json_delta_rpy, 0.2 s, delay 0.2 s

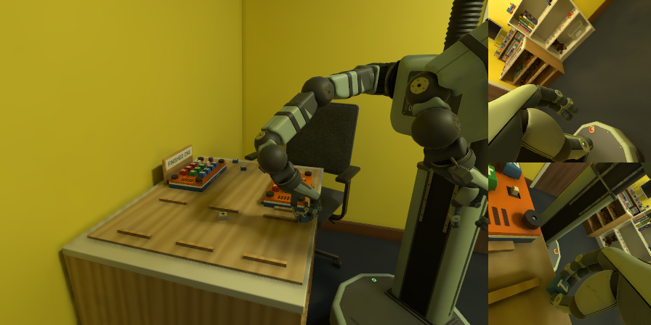R 486 -72 43, -1 1 -100, -96 28 1, 18, tips 13 24 104, 20 56 105, 5 55 105, -8 34 52. L 358 239 151, 1 0 -100, 86 -51 1, 35, tips 12 -15 104, 20 -63 105, 6 -63 105, -9 -34 56. Base. Camera 948 436 433, -45 -83 -33, -88 48 0

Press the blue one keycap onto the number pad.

{"right": {"position": {"x": -14.8, "y": -20.5, "z": 8.4}, "rotation": {"roll": -0.4, "pitch": 0.5, "yaw": -21.7}, "grip": 0.05, "ring": {"ring_x": 0.0, "ring_y": 0.0, "ring_z": -2.2}}, "left": {"grip": 0.44}}
